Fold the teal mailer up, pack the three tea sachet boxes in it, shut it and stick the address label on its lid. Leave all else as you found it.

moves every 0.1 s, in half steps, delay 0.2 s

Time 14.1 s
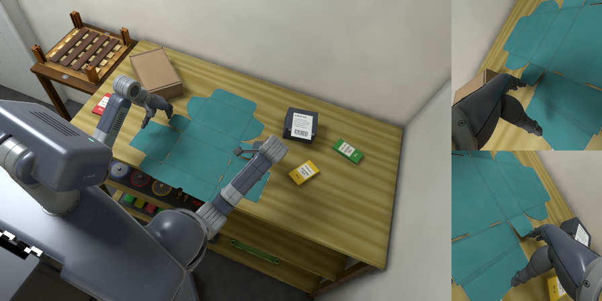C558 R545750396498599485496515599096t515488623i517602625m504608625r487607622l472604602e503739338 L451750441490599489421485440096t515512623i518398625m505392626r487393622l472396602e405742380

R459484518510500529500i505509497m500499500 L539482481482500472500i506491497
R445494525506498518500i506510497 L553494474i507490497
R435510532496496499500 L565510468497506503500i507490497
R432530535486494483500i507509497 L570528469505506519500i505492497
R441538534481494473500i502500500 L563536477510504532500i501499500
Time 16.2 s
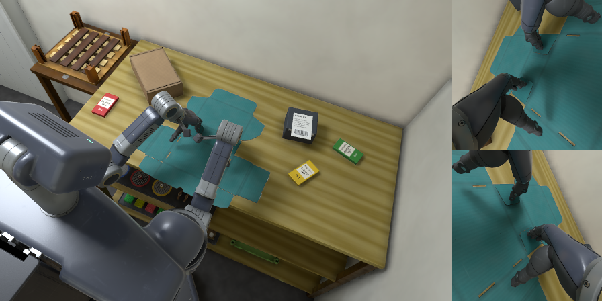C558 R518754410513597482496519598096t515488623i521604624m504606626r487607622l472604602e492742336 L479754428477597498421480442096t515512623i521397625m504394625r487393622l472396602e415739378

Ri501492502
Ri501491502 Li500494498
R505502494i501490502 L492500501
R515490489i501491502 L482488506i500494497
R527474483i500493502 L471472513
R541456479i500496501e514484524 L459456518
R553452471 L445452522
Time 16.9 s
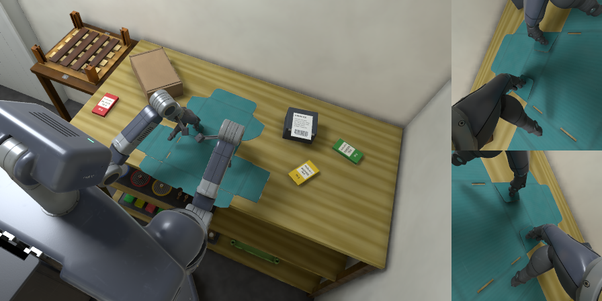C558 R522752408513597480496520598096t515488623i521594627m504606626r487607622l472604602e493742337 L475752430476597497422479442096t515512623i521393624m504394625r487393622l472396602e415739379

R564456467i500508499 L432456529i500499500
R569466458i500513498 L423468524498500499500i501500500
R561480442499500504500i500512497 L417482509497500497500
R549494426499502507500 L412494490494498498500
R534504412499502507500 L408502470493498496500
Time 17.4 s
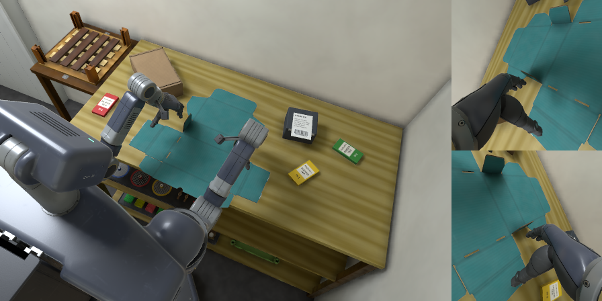C558 R538742397512597480495521598096t515488623i521603625m504606626r487607622l472604602e501738340 L457742436478597496421480442096t515512623i521394624m504394625r487393622l472396602e410739383

R520508413499502507500 L418508461494498495500
R507508433e513518459 L444510461
R498508449e533520439 L464510465497500500500
R494510454499500502500e539518428 L470508467
R488512446e526518425 L468510458
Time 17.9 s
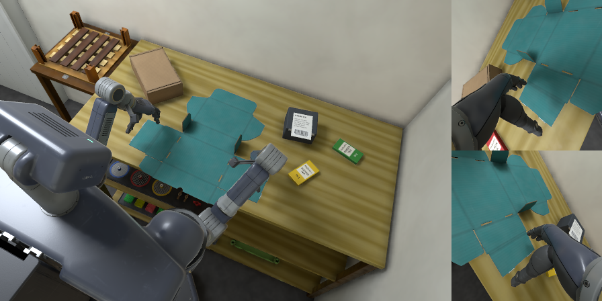C558 R543744378507598480496521598096t515488623i521606624m504606626r487607622l472604602e505743329 L438744427481598492421480442096t515512623i521394624m504394625r487393622l472396602e401745374

R474516429500500497500e498524418 L461516434503500503500
R461520416501498493500e471528413 L458520416506500505500
R455520410501498493500e446526421 L456520409506502505500
R458518419499498494500e432520441 L461520416505502504500
R467516436498500496500e438512462 L470516436502502504500
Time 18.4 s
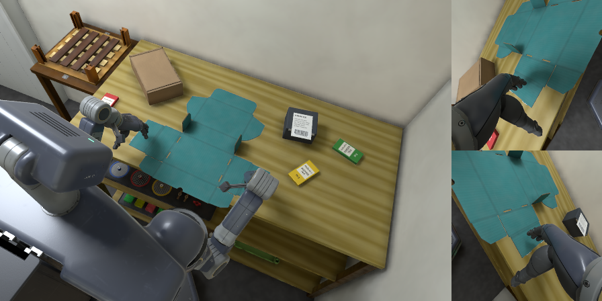C558 R535748358511597480495520598096t515488623i521606624m504606626r487607622l472604602e501750306 L428748408478597495422480441096t515512623i521394624m504394625r487393622l472396602e394751356

R480512458498500496500 L480512458500502503500
R493506481 L491506482
hold
hold
hold
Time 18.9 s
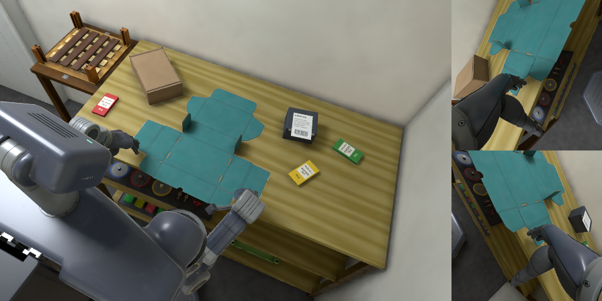C558 R531751348514597480496521598096t515488623i521606624m504606626r487607622l472604602e491752300 L423751399476597497421479442096t515512623i521394624m504394625r487393622l472396602e390752343

hold
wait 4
Le492500501
hold
hold
L500500497e492502504
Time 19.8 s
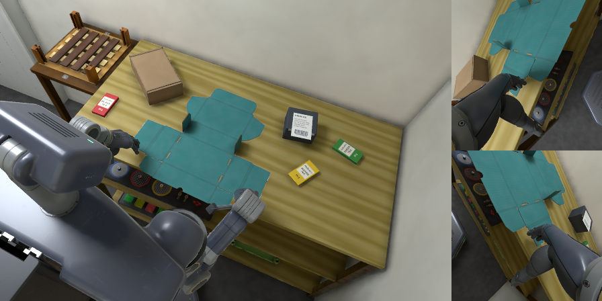C558 R531751348514597480496521598096t515488623i521606624m504606626r487607622l472604602e491752300 L424751399476597497421479442096t515512623i521394624m504394625r487393622l472396602e389752344

Le489500504
hold
Le492500504
L500500497500500500500
Le486500507
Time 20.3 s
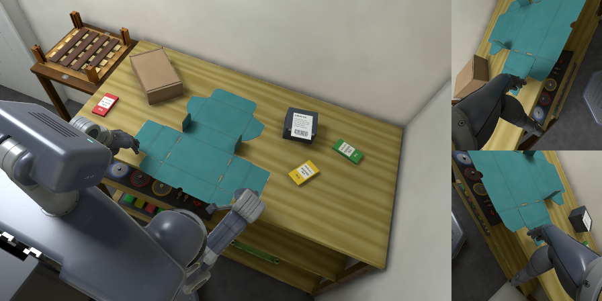C558 R531751348514597480496521598096t515488623i521606624m504606626r487607622l472604602e491752300 L424751399476597497421479442096t515512623i521394624m504394625r487393622l472396602e387752345

Le482500509
Le481500510
Le480498512
Le473496514
Le465494520
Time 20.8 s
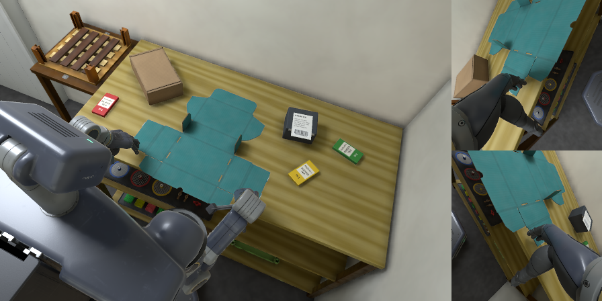C558 R531751348513597480496521598096t515488623i521606624m504606626r487607622l472604602e491752300 L424751399476597497422479442096t515512623i521394624m504394625r487393622l472396602e383751347

Le455492525
Le445486532
Le438480537
Le436474540
Le434468544
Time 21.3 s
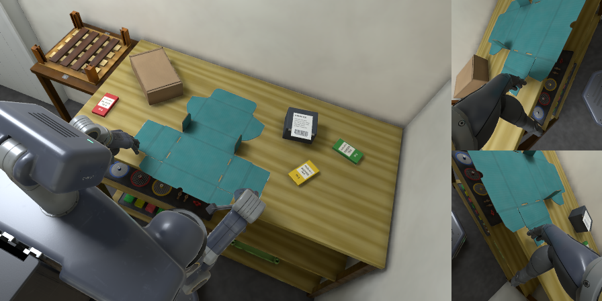C558 R531751348513597480496521598096t515488623i521606624m504606626r487607622l472604602e491752300 L424751399476597497422479442096t515512623i521394624m504394625r487393622l472396602e370748355

Le436462546
Le439458548
Le442452548
Le445446548
Le449440549
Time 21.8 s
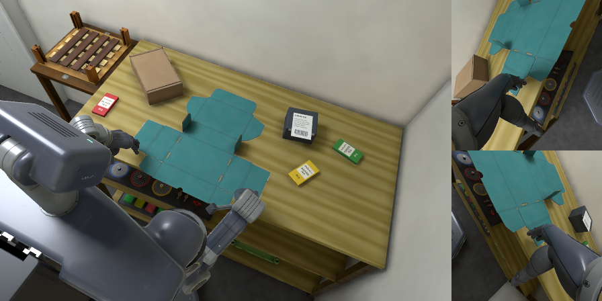C558 R531751348513597480496521598096t515488623i521606624m504606626r487607622l472604602e491752300 L423751399476597497422479442096t515512623i521394624m504394625r487393622l472396602e353737368

Le454438545
R497510497 L499510494e470458524
R494522498 L501522493e485488496
R490528499 L504528493500498500500e496506486
R487526503 L508526491
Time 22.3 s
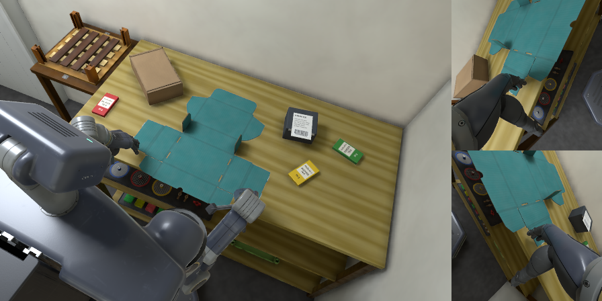C558 R530753348513597479496521598096t515488623i521606624m504606626r487607622l472604602e488752299 L424753398476597497421479442096t515512623i521394624m504394625r487393622l472396602e343725375

R486518504 L512518492
R483508504 L515506492
R482506506499498502500 L516504490m501497501
R485506506m502503500 L515504492
R490502502m503503500 L509502492m502496501
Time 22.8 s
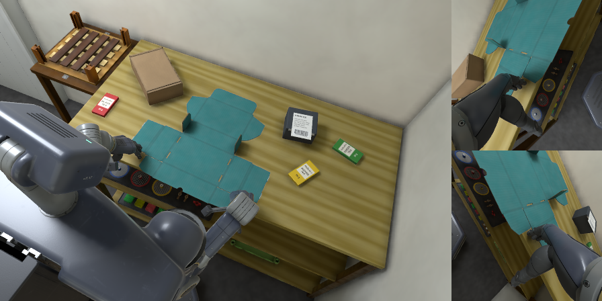C558 R527757350514597481496520598096t515488623i521606624m502604625r487607622l472604602e483752296 L426757396477597497422480441096t515512623i521394624m503396625r487393622l472396602e345727375

R493498499m503504500 L505498494
R494490501498498506500m503504500 L504488495496502499500i501497499m503495500
R494478501501500508500i502503499 L505478494494502495500m502496500
R494476501504500511500m500500499 L505476494495500491500i503496499m500499500
R494482501505500512500i503505498m499498500 L505482494493500489500i504495498m499502500
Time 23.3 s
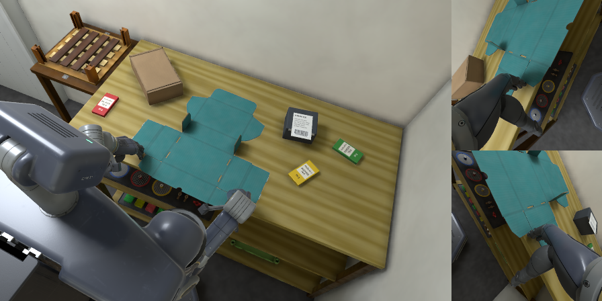C558 R525755350512597480496521598096t515488623i519603625m505608625r487607622l472604602e485752298 L428755396477597496422480440096t515512623i519397625m505392626r487393622l472396602e347728377

R493484502504500514500i504506498 L505486494492500488500i504494498
R493482505507500514500e531498500 L507486495493500486500
R493486505505498512500i505508498e537496484 L508486494493502486500i505492497
R490488499503500518500i506508497e540494474 L510484491490502484500i506491497
R480484502508500528500i506508497e540494476 L517478488486500476500i506490496
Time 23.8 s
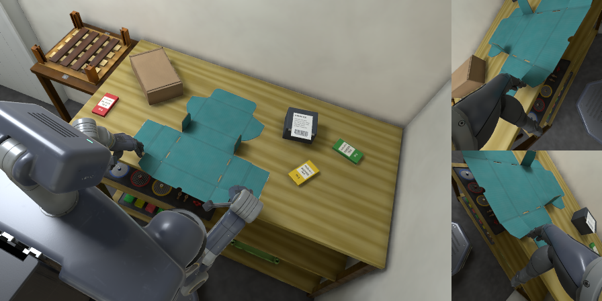C558 R524750351502599485496515599096t515488623i518603625m504606625r487607622l472604602e493752298 L429751395487599490422484440096t515512623i518399625m504394626r487393622l472396602e345729372

R471482507510500532500i507508497e528496485 L528478485485500472500i507489496
R457484514508498530500 L542482478483502473500
R445494522i508509497 L556492471489504485500i508487495
R436512530494494501500i509507497 L565510468498504506500i509487495
R438528534484494484500i506503499 L566528474504506524500i507491496
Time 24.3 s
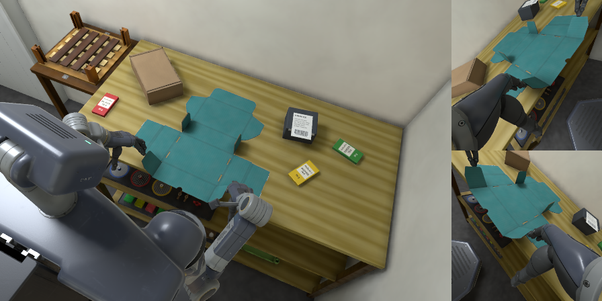C558 R517744353480598495497505600096t515488623i519607624m504606625r487607622l472604602e497751295 L435744392510598480421495438096t515512623i519397625m504394626r487393622l472396602e347734367

R446532533481496473500i498495503 L559534482509506533500i500498499
R449520527484496469500i500496502 L555524478514504533500i499499500
R452516517489494470500i499495502 L546518473515504528500i498500500
R460518511492494475500 L537518474515504523500i498501500
R472520508495496481500i498496501 L528520482510504516500i499502501
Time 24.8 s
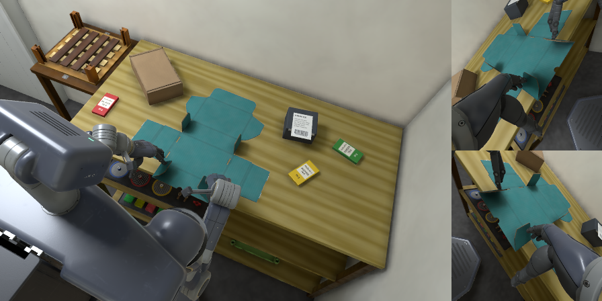C558 R503750362499599484495516599096t515488623i527610623m504606625r487607622l472604602e491752296 L451750386488599489421484440096t515512623i526388622m504394626r487393622l472396602e371733391

R481522507497498487500i498498501 L519520490507504511500i498503501
R486516504498500493500i497498501 L511516493i498503501
R492508501498500496500i497499500 L507508495502502504500i497503501
R497506500i497499500 L503506497i498503501
Li499503501
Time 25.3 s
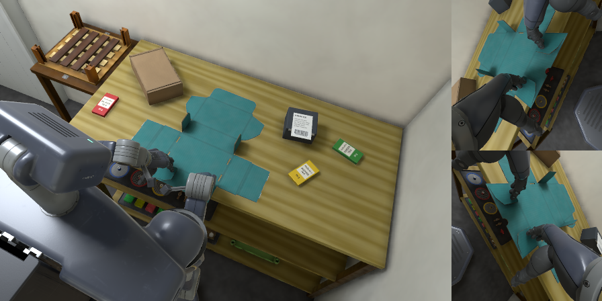C558 R497754363513597481496520598096t515488623i522605624m504606625r487607622l472604602e485752295 L456754382477597497422480441096t515512623i522391623m504394626r487393622l472396602e382732395

Ri499501499 Li500504501
Ri499502499 Li500504501
Ri500503499 L497506497i500506502
Ri500504498 Li500507502
Li500509503
Ri500505498 L497506497497500503500i500511503
R503504497 Li500512504
Ri500506498 Li500512503
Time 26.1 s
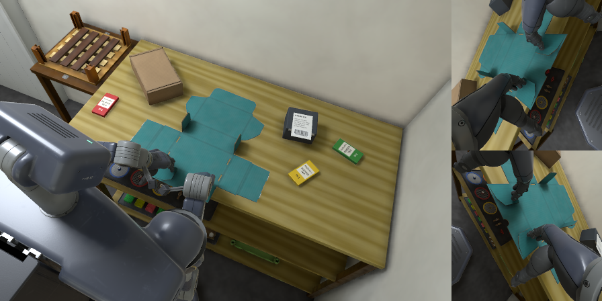C558 R497754364514597481495520598096t515488623i521603625m504606625r487607622l472604602e485752294 L457754383478597498422481441096t515512623i521395624m504394626r487393622l472396602e382732395

Rm499500500 Li500512503
R505502497i500506498 L491502498
R514492493 L483494502
R523478488 L475480508
R534464481 L466464513
